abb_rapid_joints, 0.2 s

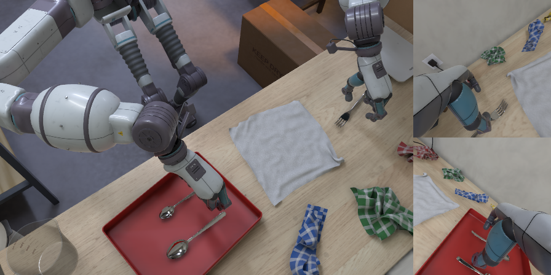R joints 136 62 -94 107 74 -63 39, 798 -287 939, 1 1 -100, 98 19 1, 43, tips 22 11 153, 23 95 141, 8 54 93. L joints 130 54 -87 103 66 -70 51, 838 235 932, 1 -1 -100, -100 4 -1, 37, tips 23 -17 146, 23 -95 141, 8 -55 93. Torso joints 278. Base. Camera 1067 -472 1790, -41 29 -87, 58 81 0
T_ROB_R: MoveAbsJ [136.4,62.2,-93.7,107.2,73.9,-62.9,38.7], vmax, fine, tool0;
T_ROB_R: g_MoveTo 43.4;
T_ROB_R: Set_thumb [21.7,10.9,153.2];
T_ROB_R: Set_index [23.4,95.2,141.4];
T_ROB_R: Set_middle [8.3,54.1,92.8];
T_ROB_L: MoveAbsJ [130.4,53.7,-87.3,103.2,65.7,-69.9,51.1], vmax, fine, tool0;
T_ROB_L: g_MoveTo 37.4;
T_ROB_L: Set_thumb [22.5,-17.2,146.3];
T_ROB_L: Set_index [23.3,-95.3,141.5];
T_ROB_L: Set_middle [8.2,-54.7,93.0];
Set_torso [278.2];
Set_base [0.0,0.0,0.0];

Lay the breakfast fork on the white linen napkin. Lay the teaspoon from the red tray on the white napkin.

T_ROB_R: MoveAbsJ [136.6,64.5,-94.2,109.4,71.7,-64.5,42.4], vmax, fine, tool0;
T_ROB_R: g_MoveTo 31.1;
T_ROB_R: Set_thumb [23.2,20.3,138.9];
T_ROB_R: Set_index [25.4,86.2,135.1];
T_ROB_R: Set_middle [8.3,54.1,92.6];
T_ROB_L: MoveAbsJ [130.5,54.8,-88.0,104.7,64.1,-72.1,55.5], vmax, fine, tool0;
T_ROB_L: g_MoveTo 27.9;
T_ROB_L: Set_thumb [23.6,-23.6,134.7];
T_ROB_L: Set_index [24.8,-86.2,135.1];
T_ROB_L: Set_middle [8.2,-54.7,92.8];
Set_torso [279.2];
Set_base [0.1,0.0,0.0];
